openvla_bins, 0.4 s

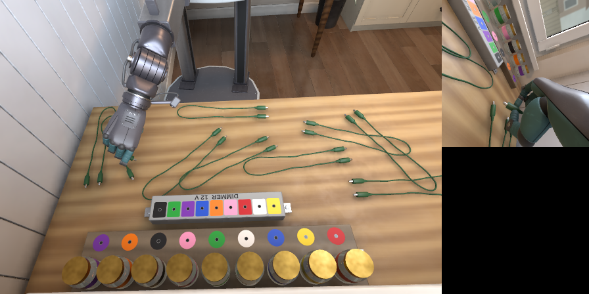R -244 25 618, -45 63 63, -1 71 -71, 0, tips 18 37 104, 20 58 104, 7 32 70, -8 28 64, -17 31 56. Base. Camera 582, -5 -56 -83

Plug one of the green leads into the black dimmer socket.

122 125 118 138 73 113 1 127 126 130 127 130 130 128 128 128 128 128 128 128 128 128 128 128 128
